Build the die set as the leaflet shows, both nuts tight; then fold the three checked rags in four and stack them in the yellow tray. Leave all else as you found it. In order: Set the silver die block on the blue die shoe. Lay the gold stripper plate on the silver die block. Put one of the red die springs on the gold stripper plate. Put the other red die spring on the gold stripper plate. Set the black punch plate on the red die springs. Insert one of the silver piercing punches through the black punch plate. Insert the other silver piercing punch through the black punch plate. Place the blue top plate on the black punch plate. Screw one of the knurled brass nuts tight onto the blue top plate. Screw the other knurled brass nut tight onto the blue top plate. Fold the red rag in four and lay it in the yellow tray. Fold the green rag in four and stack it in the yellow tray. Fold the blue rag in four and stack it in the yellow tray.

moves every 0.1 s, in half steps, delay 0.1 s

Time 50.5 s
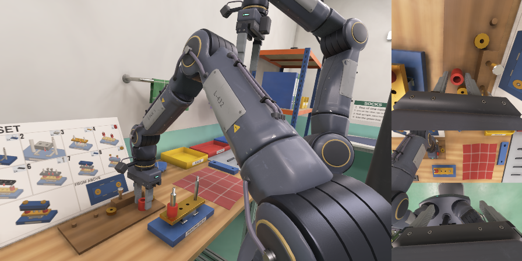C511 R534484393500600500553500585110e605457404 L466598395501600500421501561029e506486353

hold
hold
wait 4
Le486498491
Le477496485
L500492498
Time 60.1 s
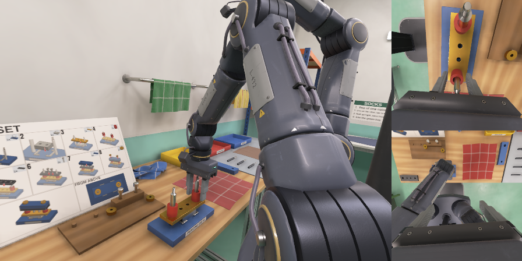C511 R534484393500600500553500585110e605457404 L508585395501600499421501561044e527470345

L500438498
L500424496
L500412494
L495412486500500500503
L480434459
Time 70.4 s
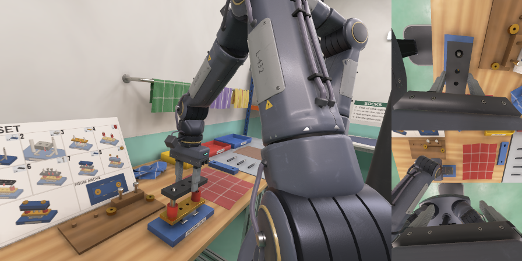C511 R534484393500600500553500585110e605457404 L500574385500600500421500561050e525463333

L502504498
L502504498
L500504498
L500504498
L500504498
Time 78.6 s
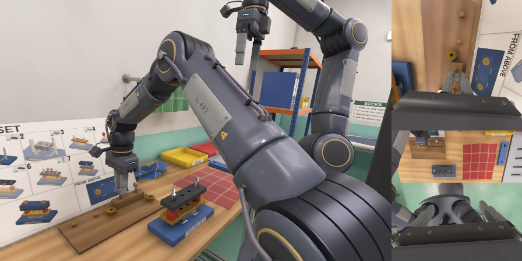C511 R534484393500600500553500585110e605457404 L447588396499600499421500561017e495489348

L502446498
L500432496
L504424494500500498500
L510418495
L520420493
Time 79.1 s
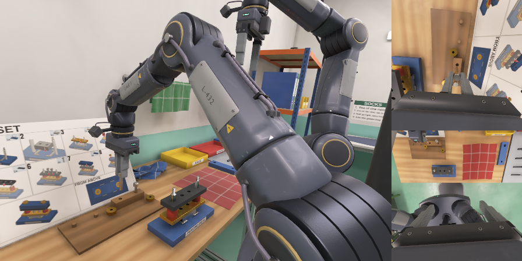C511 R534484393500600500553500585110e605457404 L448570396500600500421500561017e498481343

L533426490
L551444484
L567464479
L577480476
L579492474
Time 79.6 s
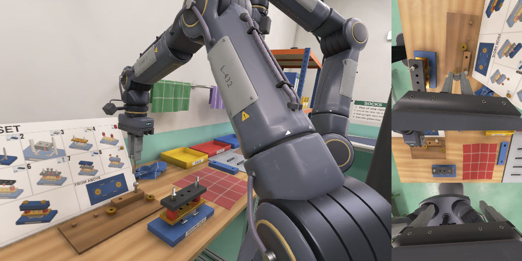C511 R534484393500600500553500585110e605457404 L463557392500600500421500561017e509469335

L579496474
L579496476
L579496476
L581498474
L579498476
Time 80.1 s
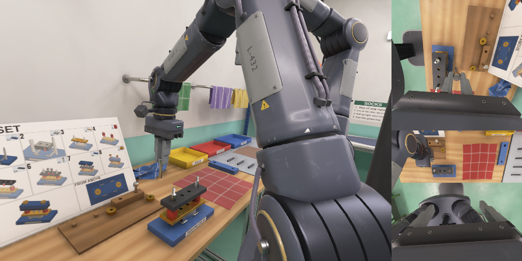C511 R534484393500600500553500585110e605457404 L484557385500600500421500561017e520461326

L575500478
L559514481
L537528488
L518532493
L506524496
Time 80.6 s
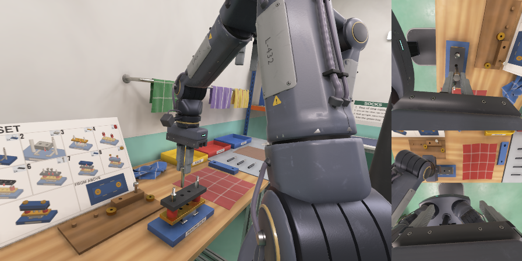C511 R534484393500600500553500585110e605457404 L498562382500600499421500561017e525459324

L502514498
L500502498502500500500
L500498498
hold
hold
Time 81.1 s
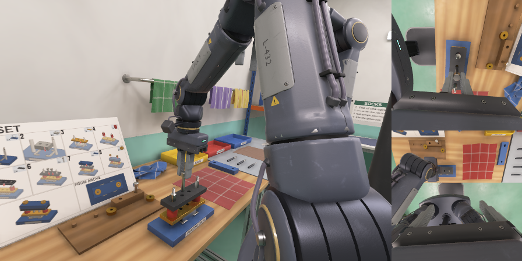C511 R534484393500600500553500585110e605457404 L497564382500600500421500561017e525459324

hold
L500502498
L500506498
L500508498
L500508498
L502508498500498500500
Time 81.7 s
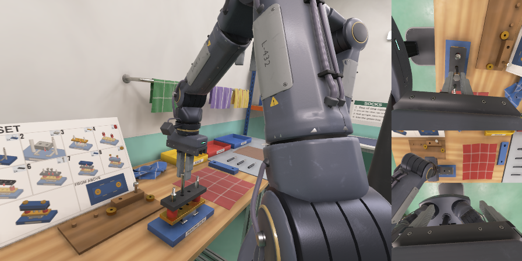C511 R534484393500600500553500585110e605457404 L497565382500600500421500561017e524459325

L502506498
L500506498
L500508498
L502508498
L502506498
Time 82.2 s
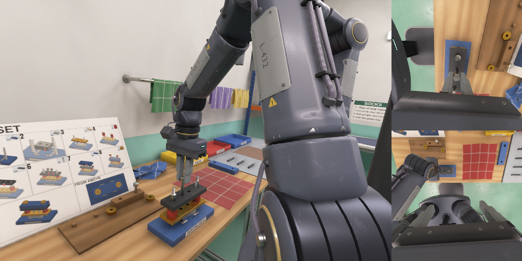C511 R534484393500600500553500585110e605457404 L497568382500600500420500560017e524460327

L500506498
L500508498
L502508498
L502506498
L502506498
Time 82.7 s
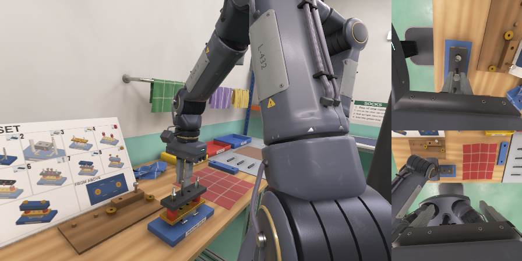C511 R534484393500600500553500585110e605457404 L497570382500600500420500560017e524461328

L500508498
L500508498
L502506498
L502506498
L500508498
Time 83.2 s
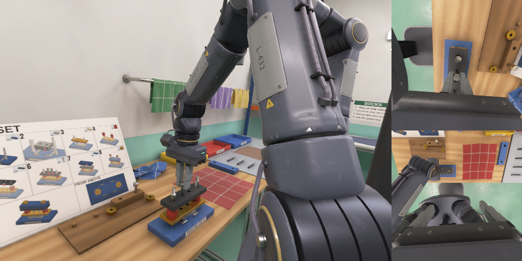C511 R534484393500600500553500585110e605457404 L497573382500600500420500560017e524461329

L500508498
L500508498
L502508498
L502506498
L500506498
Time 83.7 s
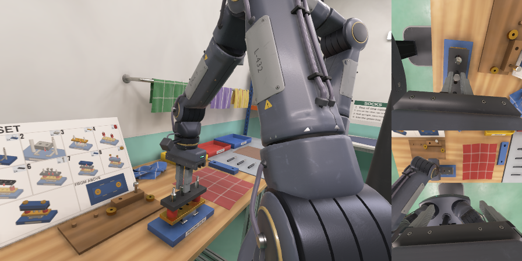C511 R534484393500600500553500585110e605457404 L497575382500600500420500560017e523462331

L500508498
L502508498
L502506498
L500506498
L500506498
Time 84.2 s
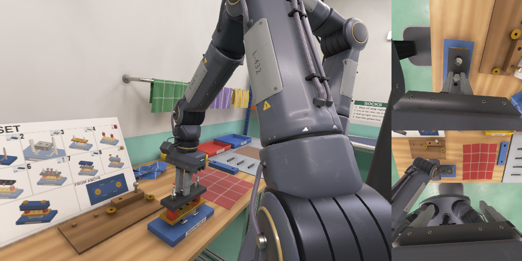C511 R534484393500600500553500585110e605457404 L497577382500600500420500560017e523463332

L500508498
L502508498
L502506498
L502508498
L500498498
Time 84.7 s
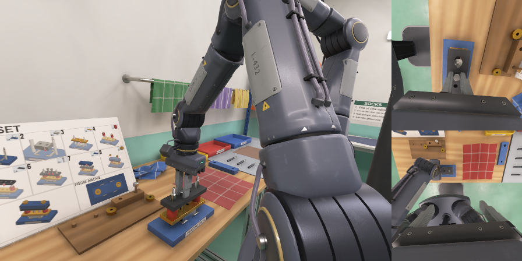C511 R534484393500600500553500585110e605457404 L497578382500600500420500560017e522464333

hold
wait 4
L502498498500500500515
hold
hold
hold
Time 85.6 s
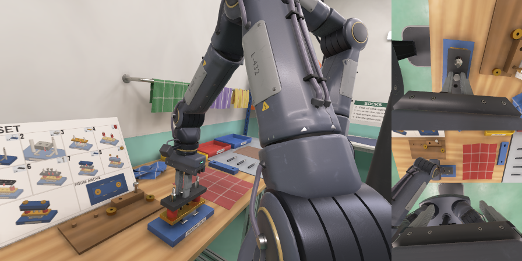C511 R534484393500600500553500585110e605457404 L497578382500600500420500560017e522464333

hold
hold
L500500498
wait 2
L500484498
L498470500
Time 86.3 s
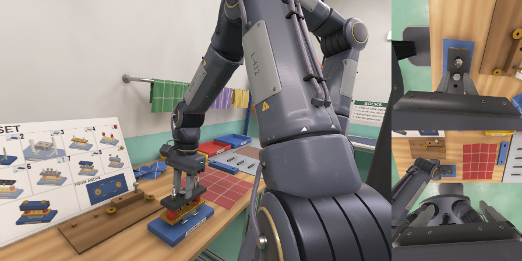C511 R534484393500600500553500585110e605457404 L497577382500600500420500560032e523463333

L490460505
L475460515
L457474526
L444492535
L438502539
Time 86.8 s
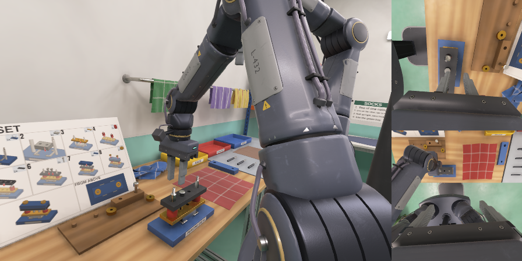C511 R534484393500600500553500585110e605457404 L488570387500600500420500560032e519464333

L438502539
L436502539
L438502539
L436502539
L438502539
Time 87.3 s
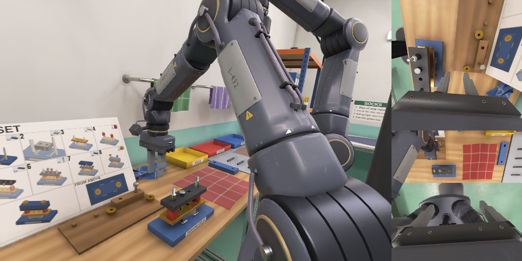C511 R534484393500600500553500585110e605457404 L471571399501600500420501560032e510474343

L438506539
L440516537
L453536528502502502500
L467552518
L486556509
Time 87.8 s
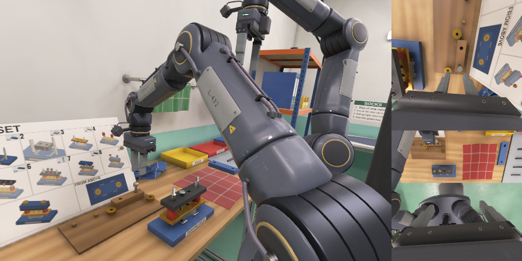C511 R534484393500600500553500585110e605457404 L457578407500600500421500561032e501487351

L496552502500500500500
L500540498
L500526498
hold
L502504498
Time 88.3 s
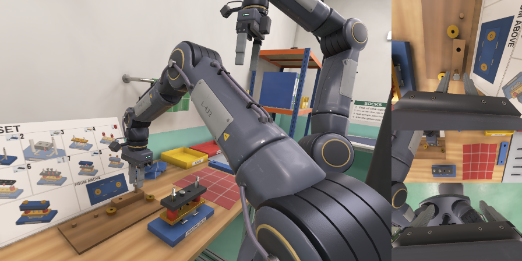C511 R534484393500600500553500585110e605457404 L456588408500600500421500561032e499492354

hold
hold
L500498498500500500468
hold
hold
hold
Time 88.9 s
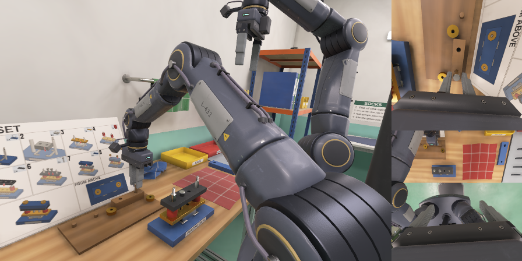C511 R534484393500600500553500585110e605457404 L456588408500600500421500561017e499492354

hold
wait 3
L502482498
L502466498
L500448498
L500436496
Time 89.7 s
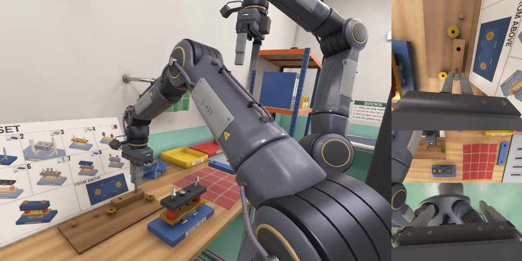C511 R534484393500600500553500585110e605457404 L456584408500600500421500561017e500489352

L504426494
L510422495
L520424491
L531432486
L547446478502500500500
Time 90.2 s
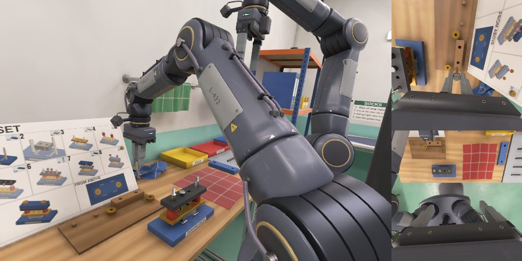C511 R534484393500600500553500585110e605457404 L459564407500600500421500561017e505479346

L562464471
L570480467
L570490467
L572494466
L574496466
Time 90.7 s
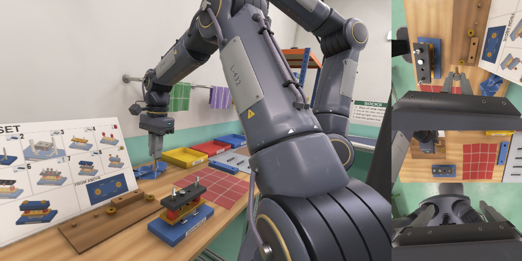C511 R534484393500600500553500585110e605457404 L476557399500600501421499561017e516467337

L574496466
L574496466
L572496466
L572500468
L553514475
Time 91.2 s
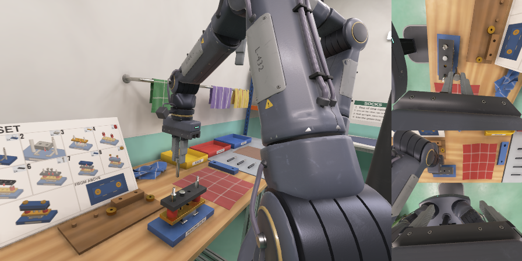C511 R534484393500600500553500585110e605457404 L496557391500600501421499561017e526460327

L533530484
L514530493
L506524496
L502512498
hold
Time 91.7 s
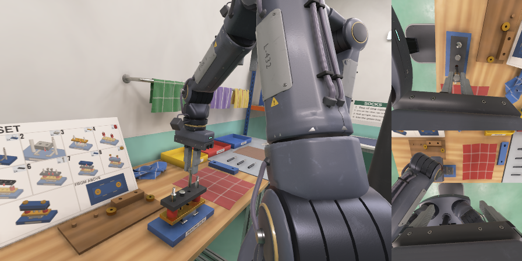C511 R534484393500600500553500585110e605457404 L502564388500600500421500561017e527460328

hold
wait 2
L500500498
L500504498
L500508498498500502500
L500508498
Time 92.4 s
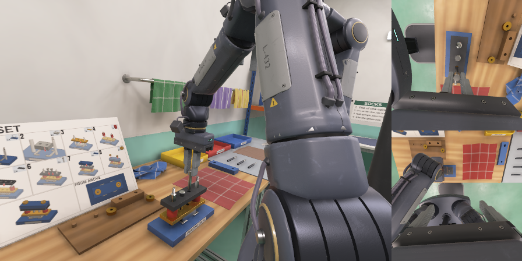C511 R534484393500600500553500585110e605457404 L502565388500600500421500561017e527461329

L500506498
L500508498
L500508498
L502508498
L502508498
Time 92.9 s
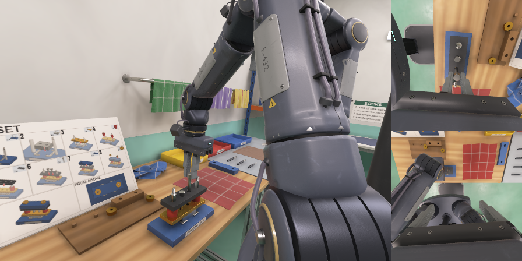C511 R534484393500600500553500585110e605457404 L502567388499600500421500561017e527461331

L500506498
L500506498
L500508498
L500508498
L500506498
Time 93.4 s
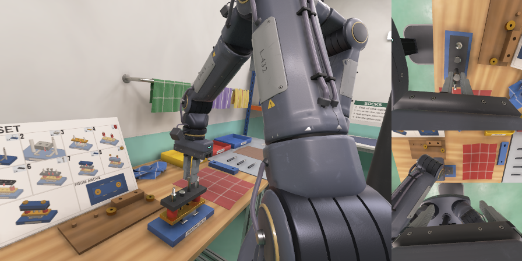C511 R534484393500600500553500585110e605457404 L502570388499600500421500561017e527462332

L502506498
L502508498
L500508498
L500508496
L500508496
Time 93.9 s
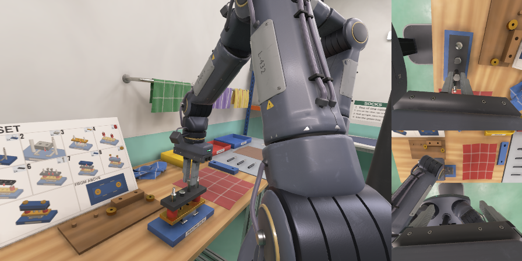C511 R534484393500600500553500585110e605457404 L502572388499600500421500561017e526463333

L502508498
L500506498
L500506498
L500508498
L502508498
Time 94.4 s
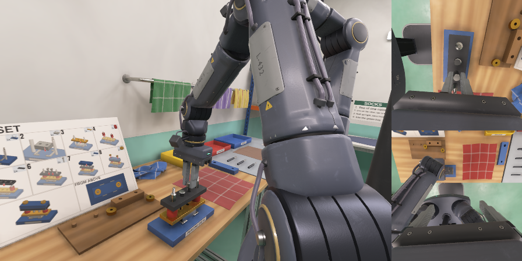C511 R534484393500600500553500585110e605457404 L502574388499600500421500561017e526464335

L502508498
L500508498
L500506498
L500506498
L502508498
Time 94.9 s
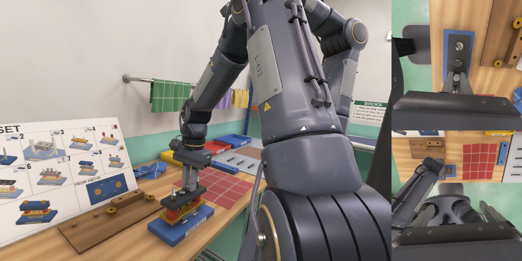C511 R534484393500600500553500585110e605457404 L502577388499600500421500561017e526465336

L502508498
L500508498
L500506498
L500498498
hold
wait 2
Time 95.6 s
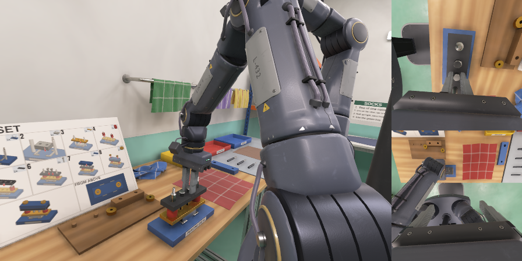C511 R534484393500600500553500585110e605457404 L502578388500600500421500561017e525465337

hold
hold
L502498498500500500515
hold
hold
hold
L500500498
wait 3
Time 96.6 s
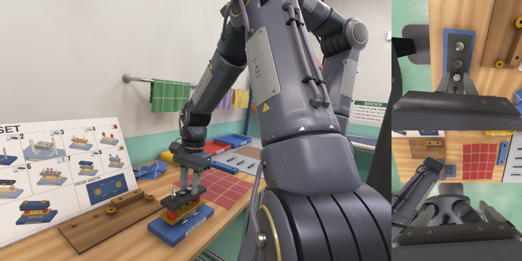C511 R534484393500600500553500585110e605457404 L502578388500600499421500561032e525465337

R502500500 L500498498
R503510512 L500488496
R505520530500502500496 L500476496
R508532550 L502462498
R509542563500502500492 L496454500
R510548573 L480460505
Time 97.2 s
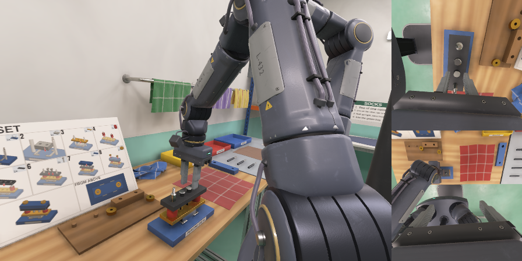C511 R535491403500600499554500584110e609458403 L501571388500600500421500561032e526463333

R510552579502502500489 L463472512500500500503
R512554585 L451486516
R512554583502502500497 L447494517502502500505
R510552579 L447498515
R510552581500502500497 L447500513
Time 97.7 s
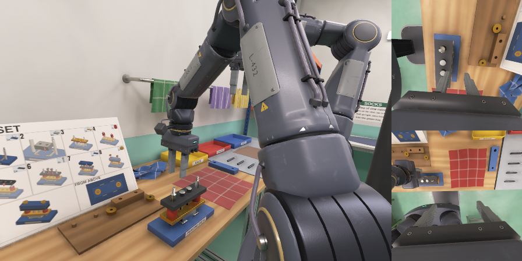C511 R538506426500600500555500583096e611458402 L489567393500600500421500561037e520465335

R512552583500504500500 L443502509
R510552581502504502496 L444504505500502500500
R510554581 L444508497
R512552581502502500497 L444510493500502500503
R512552583 L444510489
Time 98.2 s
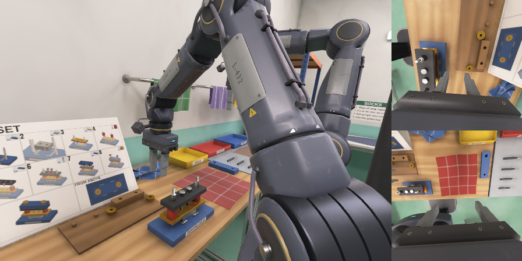C511 R541521449500600499558500582086e605457405 L474569394500600500422500562037e512470338

R510552583502502500497 L445512483502502500500
R510554583 L447514481
R510554583502502500496 L447516479500502500500
R508554578 L449514479
R508556577500502500497 L449514479500502502500
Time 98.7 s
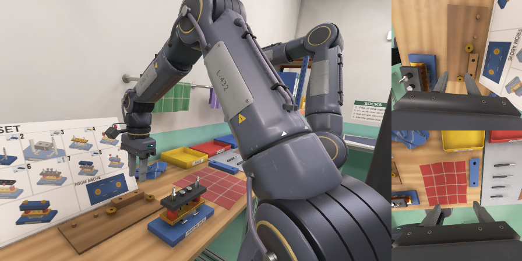C511 R543536472500600500559500581079e593460414 L459573389501600500423500564040e503474338

R510562573502504500500 L449518479
R509570567502504502497 L449522481500502500500
R507576556 L457528484500502500500
R506582548502500500497 L467538486500502500500
R504586538 L477546489
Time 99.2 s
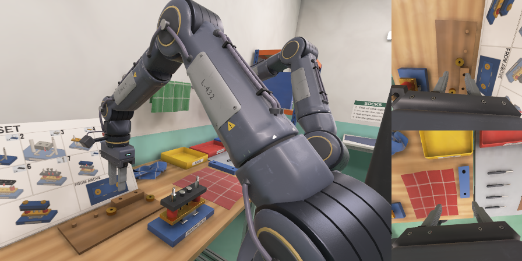C511 R545557490500600500560500580070e582468427 L446581385500600500424500565040e495480339

R505590530502500500497 L486552491
R503594522 L494554496
R503594518 L500556498
R503584514 L502550498
R501568512500500500497 L500540498
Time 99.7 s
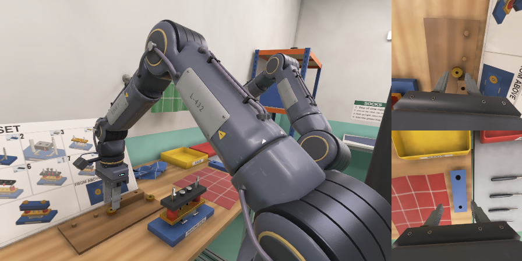C511 R546582497500600500560500580067e576479439 L445596385500600500424500565040e490488343

R502550506 L500528496
R502532504 L500520496
R500512500
R500502498
hold
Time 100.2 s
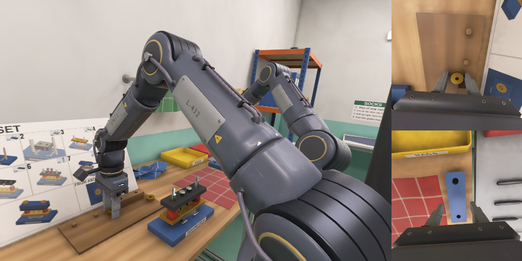C511 R546590498500600500560500580064e574484442 L444600385500600500424500565040e489490345

hold
hold
hold
R500496496
R500494496
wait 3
L500500498502500500460
hold
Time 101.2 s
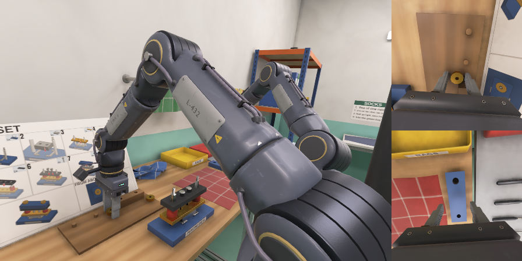C511 R546590498500600500560500580064e574483442 L444600385500600500424500565040e489490344

hold
L502498498
hold
hold
hold
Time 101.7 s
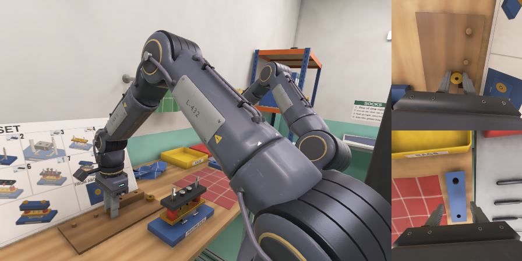C511 R546590498500600500560500580064e574483442 L445600385500600501424500565027e489490344

hold
R500502498 L500484498
R500508498 L500468498
R502514498502500502500 L500450498
R502518500502500502497 L500438494
R500520500 L501430486
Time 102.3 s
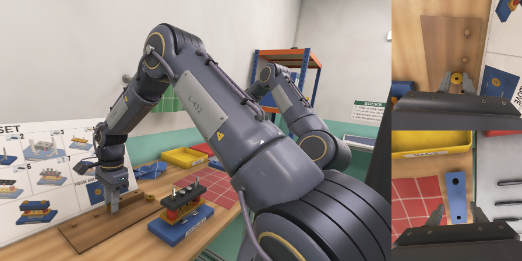C511 R546592498500600500560500580064e574485443 L444593385500600501424499565027e491485341

R500522500 L501428478
R500522498 L502434464498498500500
R500520498 L502440452
R500520498 L505444442500496500500
R500516498 L505450438500496500500
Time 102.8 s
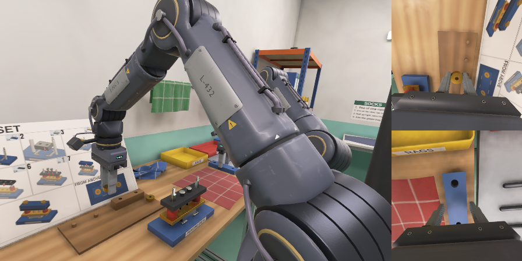C511 R546599499500600500560500580061e572488446 L445575376500600500423500564027e496473331

R500510498 L503452436498496500500
R500506498 L503452438498496500500
L505458446
L504466454500498500500
L502474464
